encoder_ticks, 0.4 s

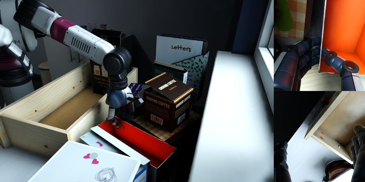R joints 152 1 68 86 -48 -76 -18, 538 71 252, 0 0 -100, 0 100 0, 126, tips 0 -75 145, 23 74 147, 0 74 147, -23 74 147. L joints 130 -13 -54 75 64 -66 65, 684 401 59, 0 0 -100, 45 -90 0, 0, tips 0 10 144, 23 -5 146, 0 -5 146, -23 -4 146. Torso joints 93. Camera 1257 226 495, -82 34 -46, 38 92 0
3780,2061,2822,3031,1505,1179,1843,126,0,-75,145,23,74,147,0,74,147,-23,74,147,3523,1902,1429,2905,2774,1302,2788,0,0,10,144,23,-5,146,0,-5,146,-23,-4,146,93

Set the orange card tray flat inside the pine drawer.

3785,2023,2731,2992,1596,1221,1759,126,0,-75,145,23,74,147,0,74,147,-23,74,147,3509,1959,1527,2843,2655,1343,2865,0,0,-11,133,23,6,141,0,7,141,-23,7,141,119
